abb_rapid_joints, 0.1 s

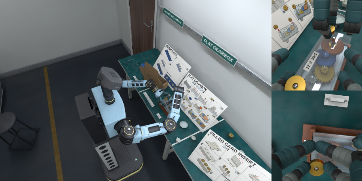R joints 76 13 -73 65 77 -103 -47, 530 -68 98, -14 -2 -99, -12 99 0, 0, tips 19 -8 127, 19 5 125, -19 17 131, -19 -17 131. L joints 29 31 -37 102 68 -53 60, 535 18 89, 38 -76 -53, -90 -44 -1, 75, tips 19 45 131, 19 -46 131, -19 -41 132, -19 39 132. Torso joints 660. Base. Camera -24 -658 1259, 24 60 -76, 91 -42 -4
T_ROB_R: MoveAbsJ [76.1,13.4,-72.5,65.1,76.9,-102.8,-47.3], vmax, fine, tool0;
T_ROB_R: g_MoveTo 0.0;
T_ROB_R: Set_thumb [18.5,-8.1,127.3];
T_ROB_R: Set_index [18.6,5.0,125.3];
T_ROB_R: Set_middle [-18.6,16.9,130.6];
T_ROB_R: Set_ring [-18.6,-16.9,131.0];
T_ROB_L: MoveAbsJ [29.0,30.9,-37.5,102.2,68.0,-52.5,60.2], vmax, fine, tool0;
T_ROB_L: g_MoveTo 75.0;
T_ROB_L: Set_thumb [19.0,45.4,131.5];
T_ROB_L: Set_index [18.6,-45.8,131.2];
T_ROB_L: Set_middle [-18.6,-40.8,131.6];
T_ROB_L: Set_ring [-18.6,38.7,132.2];
Set_torso [659.9];
Set_base [0.0,0.0,0.0];

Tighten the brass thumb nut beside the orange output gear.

T_ROB_R: MoveAbsJ [75.8,13.6,-72.1,65.6,76.6,-102.4,-43.6], vmax, fine, tool0;
T_ROB_R: g_MoveTo 13.9;
T_ROB_R: Set_thumb [18.5,-14.7,130.2];
T_ROB_R: Set_index [18.6,14.9,129.4];
T_ROB_R: Set_middle [-18.6,11.5,129.0];
T_ROB_R: Set_ring [-18.6,-11.4,129.2];
T_ROB_L: MoveAbsJ [28.4,31.1,-37.4,102.9,66.9,-52.1,61.6], vmax, fine, tool0;
T_ROB_L: g_MoveTo 74.9;
T_ROB_L: Set_thumb [19.0,45.6,131.4];
T_ROB_L: Set_index [18.6,-45.6,131.2];
T_ROB_L: Set_middle [-18.6,-26.4,130.8];
T_ROB_L: Set_ring [-18.6,24.7,131.0];
Set_base [0.1,0.0,0.0];
